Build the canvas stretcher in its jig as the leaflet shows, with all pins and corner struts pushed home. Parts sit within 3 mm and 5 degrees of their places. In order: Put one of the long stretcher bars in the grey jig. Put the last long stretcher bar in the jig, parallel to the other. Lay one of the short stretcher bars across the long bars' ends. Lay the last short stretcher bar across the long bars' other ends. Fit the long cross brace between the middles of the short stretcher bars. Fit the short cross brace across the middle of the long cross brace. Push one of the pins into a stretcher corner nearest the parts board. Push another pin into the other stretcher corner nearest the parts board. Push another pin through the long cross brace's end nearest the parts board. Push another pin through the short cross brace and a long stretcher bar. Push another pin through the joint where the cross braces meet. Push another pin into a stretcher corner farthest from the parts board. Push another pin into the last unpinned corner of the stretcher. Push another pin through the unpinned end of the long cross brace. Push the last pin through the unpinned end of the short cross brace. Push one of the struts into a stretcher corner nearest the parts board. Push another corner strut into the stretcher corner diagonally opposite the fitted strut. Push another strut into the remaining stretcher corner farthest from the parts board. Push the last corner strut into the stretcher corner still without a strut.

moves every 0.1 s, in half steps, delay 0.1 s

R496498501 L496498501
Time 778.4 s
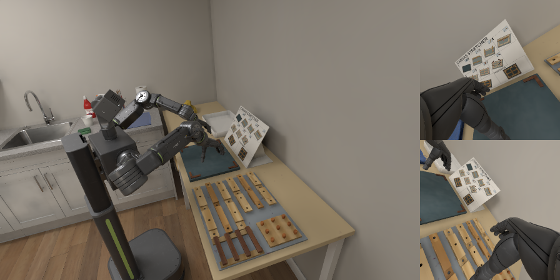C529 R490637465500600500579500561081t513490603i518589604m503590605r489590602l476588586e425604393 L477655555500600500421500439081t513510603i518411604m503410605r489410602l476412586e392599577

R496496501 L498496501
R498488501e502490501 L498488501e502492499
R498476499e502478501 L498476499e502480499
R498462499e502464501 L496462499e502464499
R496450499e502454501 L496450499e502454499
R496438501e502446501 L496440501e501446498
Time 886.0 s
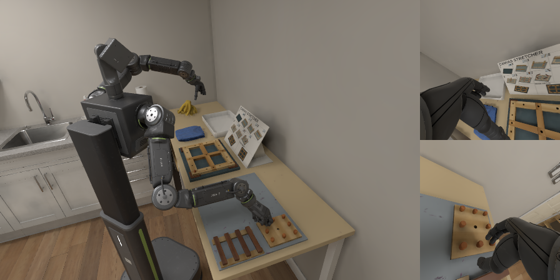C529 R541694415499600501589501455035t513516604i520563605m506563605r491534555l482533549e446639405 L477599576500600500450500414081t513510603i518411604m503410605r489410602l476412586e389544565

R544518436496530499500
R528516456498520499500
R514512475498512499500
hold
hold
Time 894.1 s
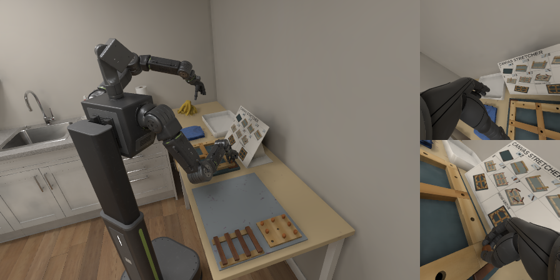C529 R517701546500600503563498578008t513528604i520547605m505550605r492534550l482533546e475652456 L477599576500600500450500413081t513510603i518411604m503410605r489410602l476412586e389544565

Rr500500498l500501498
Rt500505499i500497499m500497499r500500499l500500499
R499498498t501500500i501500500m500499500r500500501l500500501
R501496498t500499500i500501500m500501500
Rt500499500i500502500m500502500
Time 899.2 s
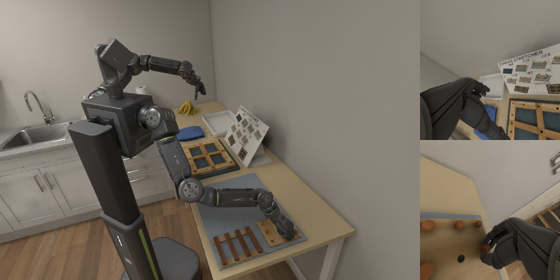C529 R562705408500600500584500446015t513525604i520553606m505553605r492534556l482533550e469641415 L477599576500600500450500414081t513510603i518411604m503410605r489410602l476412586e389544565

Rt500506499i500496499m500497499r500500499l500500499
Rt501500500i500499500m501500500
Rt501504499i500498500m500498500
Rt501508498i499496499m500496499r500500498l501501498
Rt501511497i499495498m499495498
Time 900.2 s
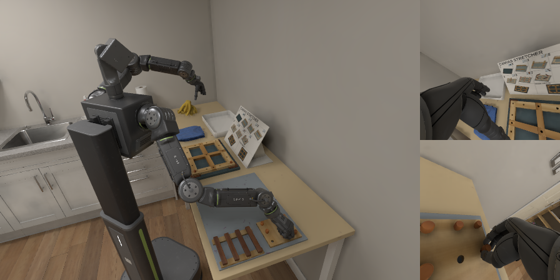C529 R562704408500600500584500446009t513528604i520550605m504550605r492534551l482533546e469641415 L477599576500600500450500413081t513510603i518411604m503410605r489410602l476412586e389544565

R487452515502494501500i499495499r500500498l500501498
R475442536502486501500r500500498e473488471
R460440563502476501500r500501498l500501498e462490468
R444446590500466500500t501508498i500496499m501496499e452492471
R432460609500460500500t500506499i500497499m501497499e451498477
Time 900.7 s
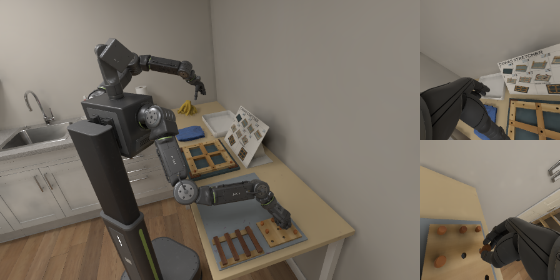C529 R559694415500600500588500453009t512528604i519549605m505550605r492534548l482535543e465640411 L477599576500600500450500413081t513510603i518411604m503410605r489410602l476412586e389544565

R424474621500454500500t500504499i500498499m500498499r500501500
R422488627502452501500t500503499r500501501l500500501
R422494629501452502500t500502499i500499499m500499499r500500502l500499502
R422498629501452502500m500499500r500499503l501499503
R422498629502452501500
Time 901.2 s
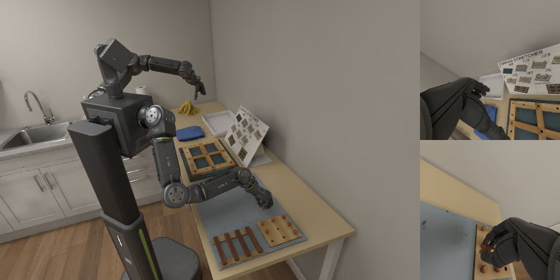C529 R544689439501600499598499482010t512527604i520549605m505551605r492535549l482534544e455640407 L477599576500600500450500413081t513510603i518411604m503410605r489410602l476412586e389544565

R422500627502452501500t501507499i499498500m500496499e487502500
R422500629502452501500t501511497i499495499m500494497r500501499l500500499
R422500627502452501500r500500498
R422500629502452501500t501508498i499496499m500495498r500500498l500500498
R424498630502452501500t501505498i499497499m500497499r499501498l500501499
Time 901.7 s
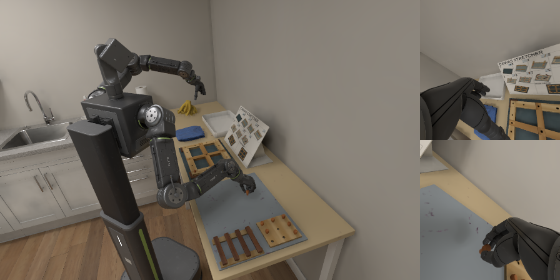C529 R530690465501600499599499514009t512528604i520549605m505550605r492535550l482534545e452641408 L477599576500600500450500413081t513510603i518411604m503410605r489410602l476412586e389544565

R422498629501450502500t500504499i499498499
R424498630501450502500t500503499m500498499r500500501l500500501
R422498627501452502500t500502500i500499500r500499502l500499502
R422498627502452501500r500499503e537520542
R422498629502452501500m500499500l500500502
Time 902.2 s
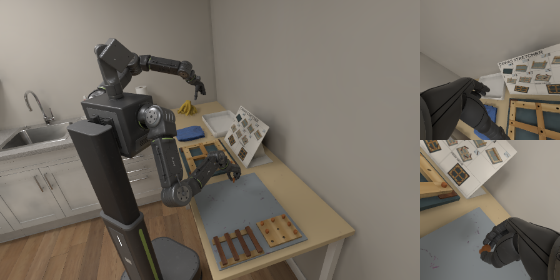C529 R515690491500600499589500546011t512527605i520549605m505550605r492535550l482534545e455645414 L477599576500600500450500413081t513510603i518411604m503410605r489410602l476412586e389544565

R424498630502452501500r500500502
R424498630502452501500t501502500i499500500l501500502
R422500627502452501500r500500502
R423502625502452501500
R427506618502454501500t500502499i500499500
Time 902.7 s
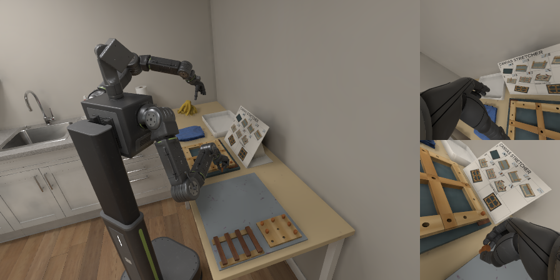C529 R500690516500600500569500572011t513526605i519550606m505551605r492534553l482533548e462650425 L477599576500600500450500413081t513510603i518411604m503410605r489410602l476412586e389544565

R437510606502460501500
R448514583502468501500l500500501
R463514560502478501500
R477512535500486500500
R487506517500492500500
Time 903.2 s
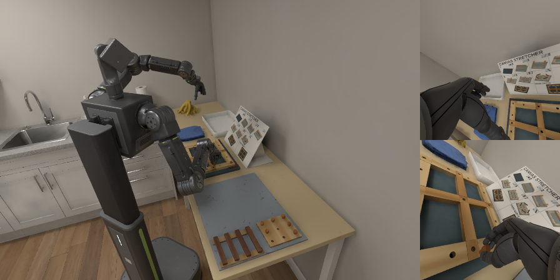C529 R490692534500600500551500586011t513526605i520550606m505551605r492534554l482533549e466654439 L477599576500600500450500413081t513510603i518411604m503410605r489410602l476412586e389544565

R494502507
hold
R498500501502500501500
hold
R496498499
R496500499
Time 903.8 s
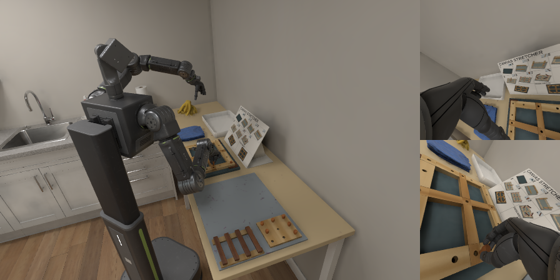C529 R489693536500600500549500587011t513526605i520550606m505551605r492534554l482533549e466654441 L477599576500600500450500413081t513510603i518411604m503410605r489410602l476412586e389544565

R494506498503500503500
R494514498507500504500
R494518498507500504500m500499500r500500501
R496516499
R498512499
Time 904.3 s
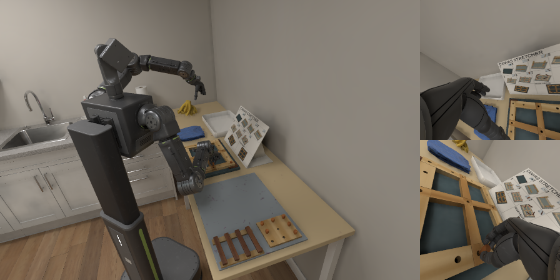C529 R488695536498600503549498587011t513526605i520550606m505551605r492534554l482533549e465654440 L477599576500600500450500413081t513510603i518411604m503410605r489410602l476412586e389544565

R498510499
R498508499
R496508499
R496506499
hold
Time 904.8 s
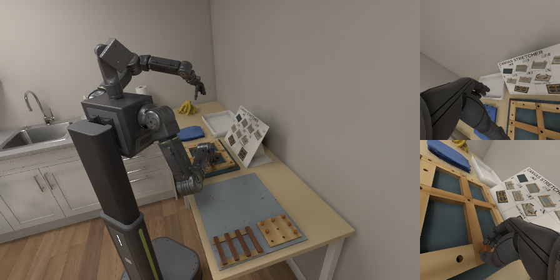C529 R488697536498600504549498587011t513526605i520550606m505551606r492534555l482533549e465654440 L477599576500600500450500413081t513510603i518411604m503410605r489410602l476412586e389544565

hold
hold
Rt500503499i500499499m500498499
Rt500508498i500497499m500496498r500500498l500500499
R498498499t500509498i500496499m499495498l500500498
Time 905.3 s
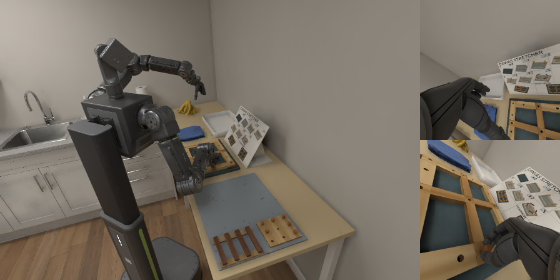C529 R488698536498600504549498587011t513527604i520550605m506551605r492534555l482533549e465654440 L477599576500600500450500413081t513510603i518411604m503410605r489410602l476412586e389544565

R498496499r500500498
R498492499r500500498l501500498
R498484499m500495498r500500498
R498476499r500500498l501500498
hold
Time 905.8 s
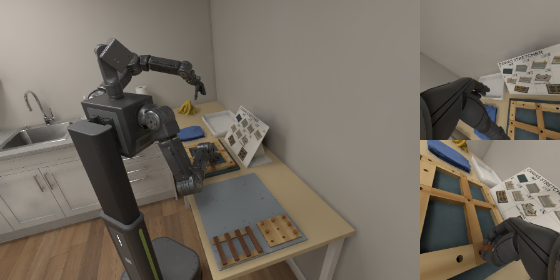C529 R488697536498600504549498587009t513528604i520549605m505550605r492534551l482533546e465654440 L477599576500600500450500413081t513510603i518411604m503410605r489410602l476412586e389544565

R498486499t500508497r500500498l500500498
Rr500500498
Rm500494497r500501498
Ri499496498l500501499
Rt500509497r500501499
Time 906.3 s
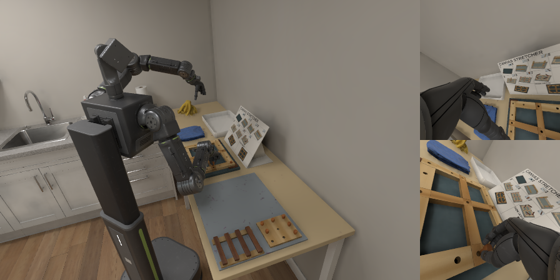C529 R488695536498600504549498587009t513528604i520549605m505550605r492535548l482534544e465654440 L477599576500600500450500413081t513510603i518411604m503410605r489410602l476412586e389544565

R496502499501500498500
R496508501500500494500i499497499r500501499l500501499
R496514501498500491500
R498514501t500510497
R498512499
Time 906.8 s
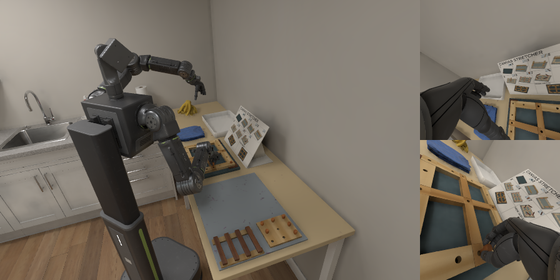C529 R488696536501600503549497587009t513528604i520548605m505550605r492536547l482535543e465654440 L477599576500600500450500413081t513510603i518411604m503410605r489410602l476412586e389544565

R498510499
R498510499
R496510499
hold
hold
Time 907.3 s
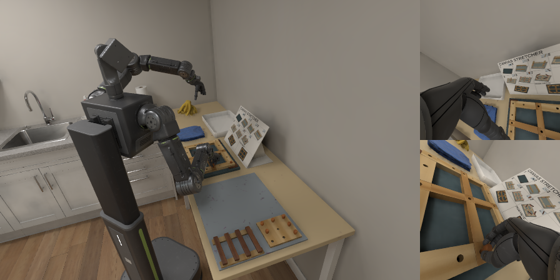C529 R488699536502600503549497587009t513528604i520548605m505550605r492536547l482535543e464655440 L477599576500600500450500413081t513510603i518411604m503410605r489410602l476412586e389544565

R498500499
hold
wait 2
R498504499
R498510499
R498512499
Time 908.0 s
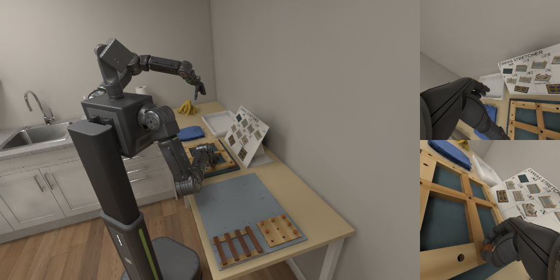C529 R488699536502600503548497587009t513528604i520548605m505550605r492536547l482535543e464655440 L477599576500600500450500413081t513510603i518411604m503410605r489410602l476412586e389544565

R498510499
R496506499
hold
Ri499496499m500493497
Rt500511497
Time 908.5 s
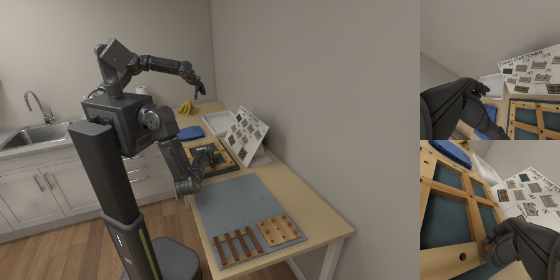C529 R488701536502600503548496587008t512528604i520549605m505550605r492536547l482535543e463655440 L477599576500600500450500413081t513510603i518411604m503410605r489410602l476412586e389544565

hold
hold
R498500499t500505498i499498499m500496498
R498498499t500500499i500500499m500499500
Rt500499500i500501500m500501500
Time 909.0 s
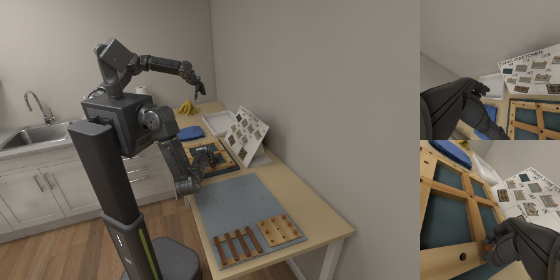C529 R488701536502600503548497587009t512528604i520549605m505551605r492536547l482535543e463655440 L477599576500600500450500413081t513510603i518411604m503410605r489410602l476412586e389544565

Rt500498500i500502500m500502500
Rt500498500i500502500
Rt500497500i500503500m500503500
Rt500494500i500508500m500506500r500500501l500499503
Rr500498505
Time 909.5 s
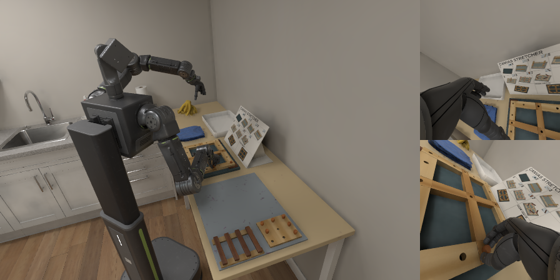C529 R488701536502600503548497587016t512524604i520552605m505554605r492536547l482535543e463655440 L477599576500600500450500413081t513510603i518411604m503410605r489410602l476412586e389544565

Rr500499504l500498505
Rl500499503
R498498499t501495501i500505501m500505500r500500502l500500502
R501496498i500505500l501500501
Rt501495501r500500502l501500501
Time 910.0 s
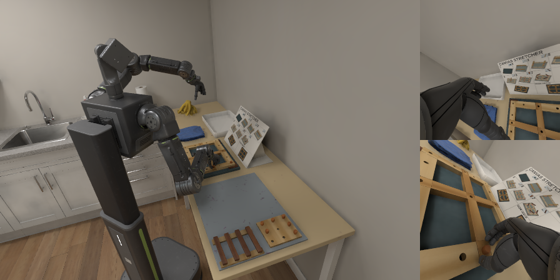C529 R488701536502600503548496587030t512519604i520561606m505561605r492535552l481533548e463655440 L477599576500600500450500413081t513510603i518411604m503410605r489410602l476412586e389544565

Rt500497500i500501500l500500501
R500494500t500499500r500500502l500500501
R498486499
R501474496
R502464492500502500500r500499501
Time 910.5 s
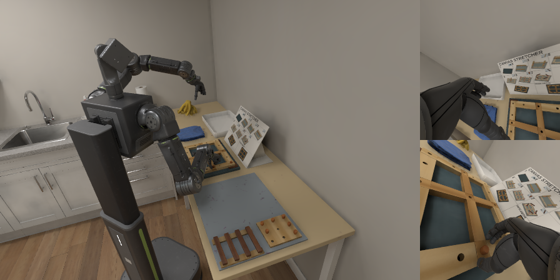C529 R489699536502600503548496587036t513515605i520563606m505563605r492534555l482533549e464655440 L477599576500600500450500413081t513510603i518411604m503410605r489410602l476412586e389544565

R516460475500510500500
R533464451500520500500
R554472424499530502500
R569484402499538502500
R581492389499542502500
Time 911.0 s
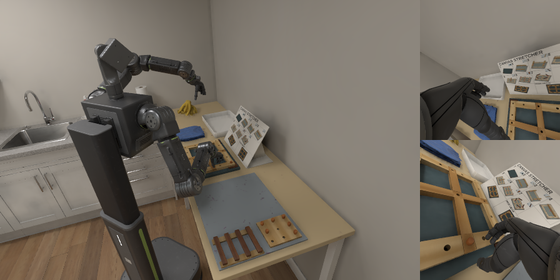C529 R495693528501600503558497581035t513515605i520563606m505563605r492533556l482533549e464653435 L477599576500600500450500414081t513510603i518411604m503410605r489410602l476412586e389544565

R585498381500544500500
R588498378498546499500
R587498378498546499500e488474442
R587498378498548499500e488474448
R587500378498548499500
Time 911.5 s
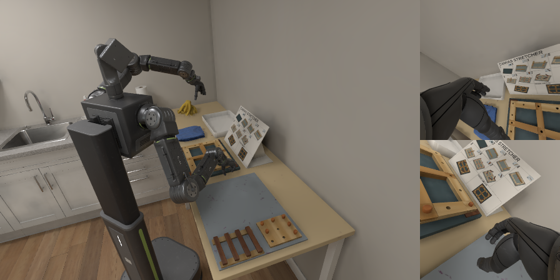C529 R512692505501600503580498560035t513515605i520563606m505563605r492533556l482533549e461648422 L477599576500600500450500414081t513510603i518411604m503410605r489410602l476412586e389544565

R588500378498548499500
R588500378498546501500
R587498378498546501500
R587498378498548499500
R587498378498548499500
